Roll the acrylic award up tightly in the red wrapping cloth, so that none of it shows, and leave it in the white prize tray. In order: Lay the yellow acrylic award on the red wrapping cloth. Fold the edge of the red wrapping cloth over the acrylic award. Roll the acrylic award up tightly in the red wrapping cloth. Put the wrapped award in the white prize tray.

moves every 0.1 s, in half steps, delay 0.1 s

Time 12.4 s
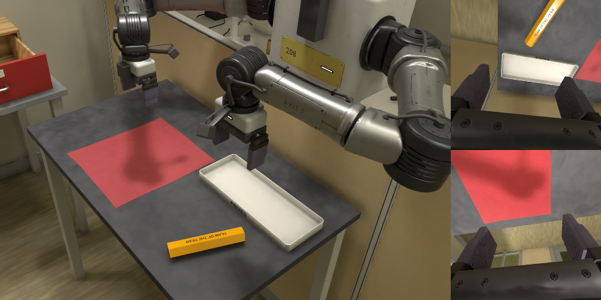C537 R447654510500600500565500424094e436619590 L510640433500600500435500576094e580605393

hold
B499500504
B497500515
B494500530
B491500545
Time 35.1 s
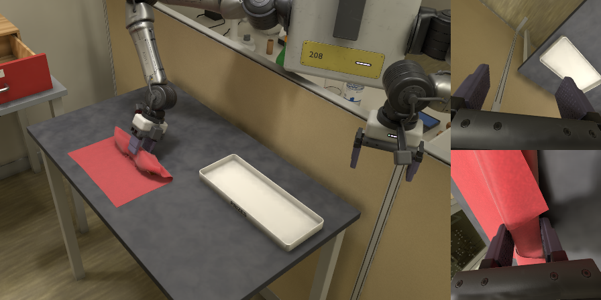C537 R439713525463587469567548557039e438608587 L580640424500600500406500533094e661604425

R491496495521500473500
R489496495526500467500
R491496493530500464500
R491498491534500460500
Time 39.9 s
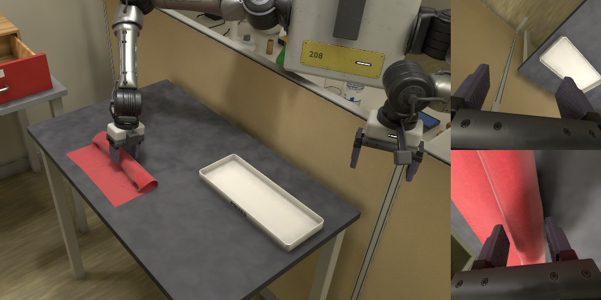C537 R430712517480596483573527562053e437610583 L580640424500600500406500533094e661604425

R500502498472500533469
R500502496479500525500
R498500498488500515500
hold
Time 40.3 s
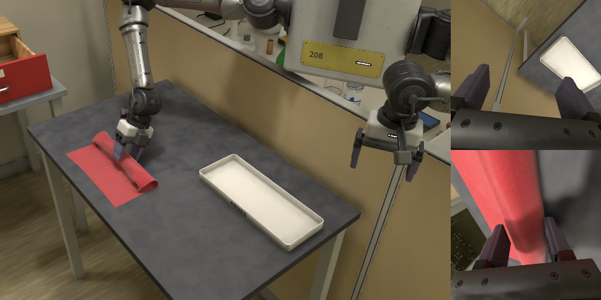C537 R430713517463587468567549556042e437610584 L580640424500600500406500533094e661604425

R500500500498500502500
hold
hold
hold
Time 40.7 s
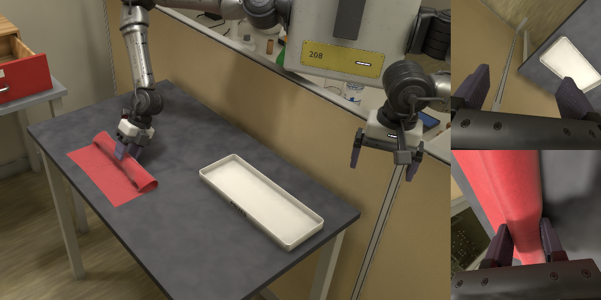C537 R430713517462587467566550556040e437610584 L580640424500600500406500533094e661604425

hold
R498500500511500489500
R494498499520500478500
R491498495527500469500
R491498493528500467500
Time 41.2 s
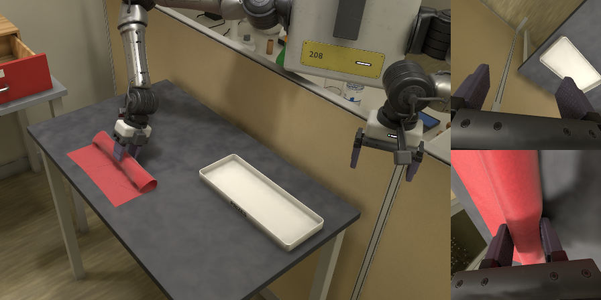C537 R429712517473594478571535561039e437610583 L580640424500600500406500533094e661604425

R491498493532502462500
R489500493537502455500
R489500491542500449500
R491502489542500447500
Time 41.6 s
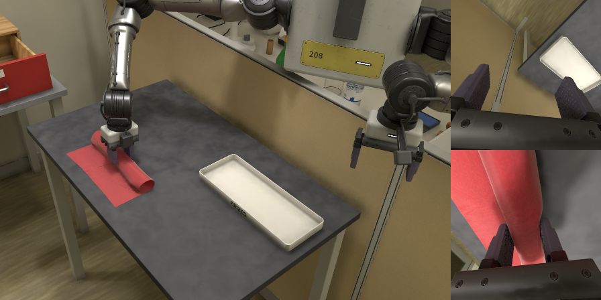C537 R427712515503600503576496564039e436615577 L580640424500600500406500533094e661604425

R493504491542500449500
R493504493535500456500e491542423
R495506494526500467513e497532438
R498504496518500478500
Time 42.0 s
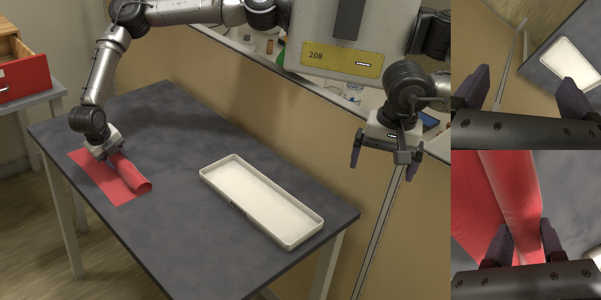C537 R425712513533590527569457558040e434623563 L580640424500600500406500533094e661605425

R500504500511500487500
R500502500498498504500
R500500500484500522500
R498498504470500540500
